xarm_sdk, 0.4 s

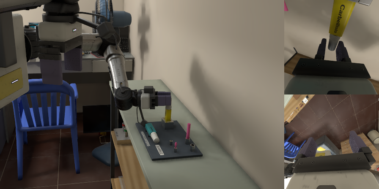R 388 -225 1196, 0 0 -100, 0 -100 0, 94. L 568 321 953, 99 13 5, -14 99 0, 31. Base. Camera 653 -808 1377, -15 93 -34, 98 18 4
right.set_servo_cartesian([388.0, -225.4, 1196.3, -180.0, 0.0, 0.0])
right.set_gripper_position(850)
left.set_servo_cartesian([568.0, 321.3, 952.5, 0.2, 86.9, 8.0])
left.set_gripper_position(280)
base.move(0.0, 0.0, 0.0)

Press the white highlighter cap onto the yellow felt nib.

right.set_servo_cartesian([388.1, -225.4, 1196.3, -180.0, 0.0, 0.0])
left.set_servo_cartesian([564.6, 321.3, 956.2, 0.0, 87.2, 7.7])
left.set_gripper_position(321)
base.move(0.0, 0.1, 0.0)
